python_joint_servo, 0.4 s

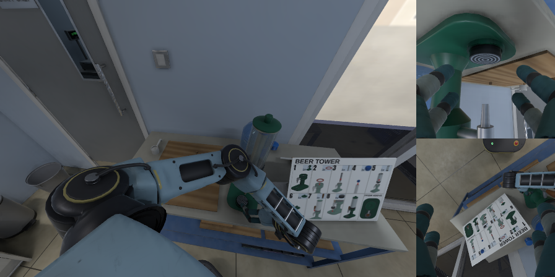R joints -13 147 51 88 -32 108 132, 364 -193 613, 0 0 -100, 0 100 0, 112, tips 19 -66 131, 19 66 131, -19 66 131, -19 -66 131. L joints 74 -10 -123 68 -113 104 -110, 428 80 87, 22 73 -64, -96 29 0, 68, tips 19 42 131, 19 -43 131, -19 -41 131, -19 41 131. Torso joints 779. Base. Head 41 42. Camera 116 53 706, 55 49 -68, 66 -75 0
right.servo_j([-0.219, 2.563, 0.889, 1.538, -0.558, 1.879, 2.296])
right.gripper.move(0.112)
right.move_thumb(0.019, -0.066, 0.131)
right.move_index(0.019, 0.066, 0.131)
right.move_middle(-0.019, 0.066, 0.131)
right.move_ring(-0.019, -0.066, 0.131)
left.servo_j([1.286, -0.168, -2.142, 1.179, -1.975, 1.808, -1.918])
left.gripper.move(0.068)
left.move_thumb(0.019, 0.042, 0.131)
left.move_index(0.019, -0.043, 0.131)
left.move_middle(-0.019, -0.041, 0.131)
left.move_ring(-0.019, 0.041, 0.131)
torso.move(0.779)
base.move(0.000, 0.000, 0.000)
head.move(0.723, 0.740)

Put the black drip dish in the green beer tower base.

left.servo_j([1.286, -0.176, -2.140, 1.173, -1.971, 1.814, -1.919])
left.gripper.move(0.067)
left.move_thumb(0.019, 0.041, 0.131)
left.move_index(0.019, -0.042, 0.131)
left.move_ring(-0.019, 0.042, 0.131)
head.move(0.721, 0.740)
